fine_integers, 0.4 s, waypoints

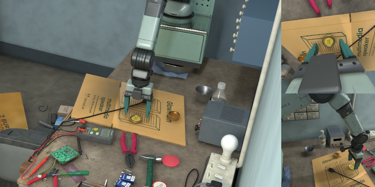R 547 -73 51, 0 0 -100, 0 -100 0, 72. Camera 2034 167 1006, -85 -13 -50, -21 97 10
54692,-7287,5142,31415,4,10,7200

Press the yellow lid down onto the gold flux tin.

54391,-7460,2258,31416,1,-1,7200
